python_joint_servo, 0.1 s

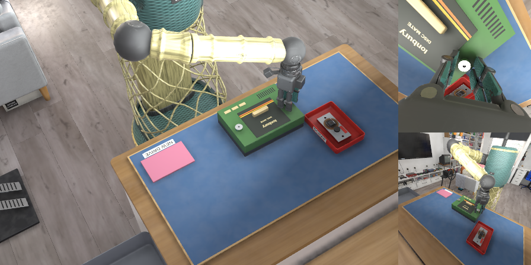R joints 104 15 69 90 -75 -73 -138, 760 97 98, 0 0 -100, -47 88 0, 35. Torso joints 678. Camera 1656 -652 1429, -56 25 -79, 51 85 -9
arm.servo_j([1.823, 0.261, 1.198, 1.566, -1.317, -1.279, -2.408])
arm.gripper.move(0.035)
torso.move(0.678)

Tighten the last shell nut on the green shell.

arm.servo_j([1.802, 0.269, 1.226, 1.564, -1.335, -1.303, -2.845])
torso.move(0.677)
